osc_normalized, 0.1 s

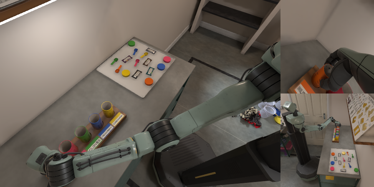R 133 838 111, 12 9 -99, 63 76 15, 49, tips 20 21 149, 31 88 150, 8 89 150, -14 51 68. Base. Camera -75 526 822, 52 -20 -83, -31 -95 4

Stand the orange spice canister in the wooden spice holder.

[-0.001, 0.000, 0.006, 0.000, 0.000, 0.000, 0.41, 0.000, 0.000, 0.000, 0.000, 0.000, 0.000, 0.000, 0.000, 0.000, 0.000, 0.000, 0.000, 0.000, 0.000, 0.000]
